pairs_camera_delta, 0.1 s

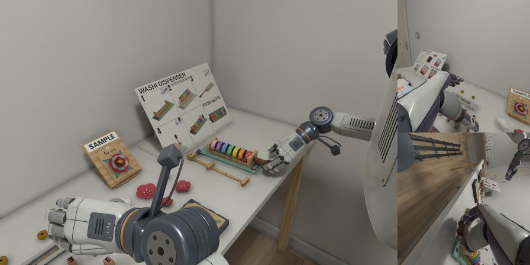R 251 113 923, -50 51 70, -58 40 -71, 21, tips 15 27 124, 25 63 125, 5 64 125, -10 43 56, -22 42 51. L -180 134 469, -32 18 93, 94 15 29, 96, tips 15 12 123, 21 -106 124, 4 -106 125, -13 -107 122, -28 -104 102. Base. Camera 597, -3 -87 -50

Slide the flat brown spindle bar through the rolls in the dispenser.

R: position x=-20 y=-7 z=+13 rotation rx=+0.0 ry=+0.0 rz=+0.1 grip=-15 thumb thumb_x=+1 thumb_y=+24 thumb_z=-8 index index_x=-2 index_y=-12 index_z=-4 middle middle_x=+1 middle_y=-11 middle_z=-4 ring ring_x=+0 ring_y=+0 ring_z=+0 little little_x=+0 little_y=+0 little_z=+0 | L: position x=+0 y=+0 z=+0
